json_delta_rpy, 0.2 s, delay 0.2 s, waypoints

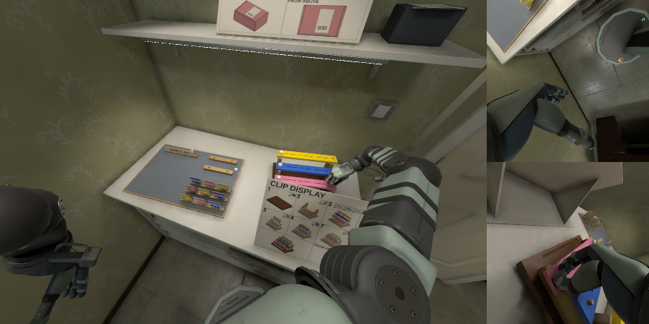R 340 -607 91, 4 1 -100, 32 95 2, 12, tips 13 25 104, 20 48 106, 5 51 106, -8 36 47. L 265 248 338, -71 44 -55, -62 0 79, 81, tips 13 10 103, 18 -89 104, 3 -90 105, -11 -90 102. Base. Head -26 47. Camera 125 -37 717, 61 -29 -73, -43 -90 0

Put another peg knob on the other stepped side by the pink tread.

{"right": {"position": {"x": 0.1, "y": 0.1, "z": -0.1}, "grip": 0.20, "thumb": {"thumb_x": 0.0, "thumb_y": -1.9, "thumb_z": 0.2}, "index": {"index_x": 0.0, "index_y": 2.6, "index_z": 0.2}, "middle": {"middle_x": 0.0, "middle_y": 2.3, "middle_z": 0.2}, "ring": {"ring_x": 0.0, "ring_y": 0.0, "ring_z": -0.1}}, "left": {"position": {"x": -0.1, "y": -0.1, "z": 0.1}, "rotation": {"roll": 0.0, "pitch": -0.1, "yaw": 0.0}}, "base": {"forward": -0.3, "left": -0.6, "turn_left": 0.0}}
